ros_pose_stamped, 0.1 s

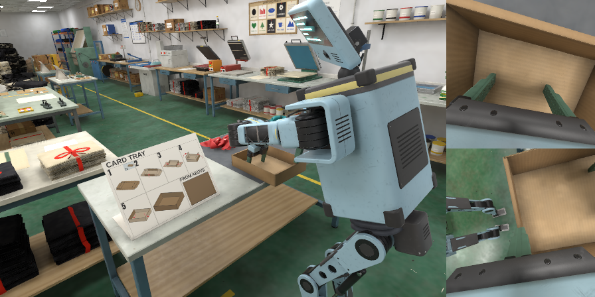R 323 -82 883, 1 34 -94, 100 1 1, 0. L 536 -19 818, 17 0 -98, 0 -100 0, 100. Base. Camera -381 927 1474, 72 -57 -40, -64 -77 -5
right_pose: {position: {x: 0.3234, y: -0.0821, z: 0.8826}, orientation: {x: -0.694, y: -0.699, z: -0.128, w: 0.119}}
right_gripper: {position: 0.0000}
left_pose: {position: {x: 0.5362, y: -0.0187, z: 0.8181}, orientation: {x: 0.996, y: 0.001, z: 0.088, w: 0.000}}
left_gripper: {position: 0.0995}
base: {forward: 0.0000, left: 0.0000, turn_left: 0.000}

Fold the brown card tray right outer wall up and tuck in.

right_pose: {position: {x: 0.3249, y: -0.0822, z: 0.8856}, orientation: {x: -0.694, y: -0.699, z: -0.124, w: 0.119}}
right_gripper: {position: 0.0140}
left_pose: {position: {x: 0.5362, y: -0.0186, z: 0.8251}, orientation: {x: 0.996, y: 0.004, z: 0.087, w: 0.003}}
left_gripper: {position: 0.0994}
base: {forward: -0.0001, left: 0.0000, turn_left: 0.000}
